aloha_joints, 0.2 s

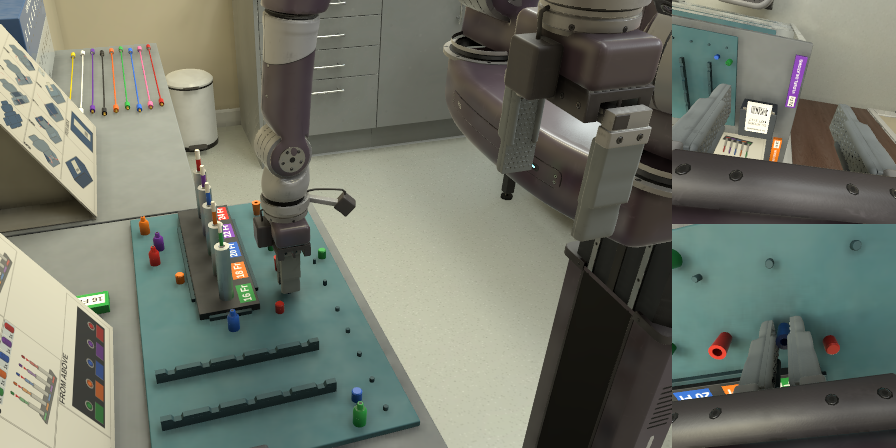R joints -7 43 54 78 0 6 8, 379 -147 32, -1 0 -100, 0 100 0, 14. L joints 22 -5 -4 139 0 50 -22, 269 275 406, 0 1 -100, 0 100 1, 94. Torso joints 914. Base. Camera 556 636 644, -26 -80 -54, -95 30 1
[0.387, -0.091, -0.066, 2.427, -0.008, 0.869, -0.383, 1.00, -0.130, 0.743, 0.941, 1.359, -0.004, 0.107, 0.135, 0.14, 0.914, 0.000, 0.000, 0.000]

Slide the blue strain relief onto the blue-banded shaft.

[0.387, -0.091, -0.066, 2.427, -0.008, 0.869, -0.382, 1.00, -0.130, 0.744, 0.941, 1.358, -0.004, 0.107, 0.134, 0.00, 0.914, 0.000, 0.000, 0.000]
